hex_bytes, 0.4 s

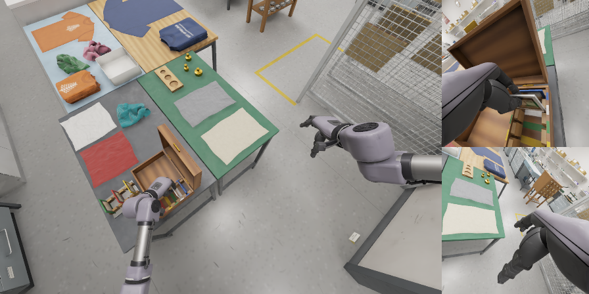R 310 534 273, 0 100 0, -3 0 100, 96, tips 15 -12 123, 26 105 124, 5 106 125, -16 106 122, -40 102 103. L -236 846 156, 14 99 3, -33 8 -94, 0, tips 15 -40 124, 21 -52 125, 5 -45 62, -12 -43 55, -28 -40 51. Base. Camera 1772, 0 91 41, 100 0 0

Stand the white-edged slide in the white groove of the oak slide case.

8008008008008008000008008008008008008008008008008008008008008008007FB80A85183578F812FFF800800800800800800800800800800800800800800800800800800
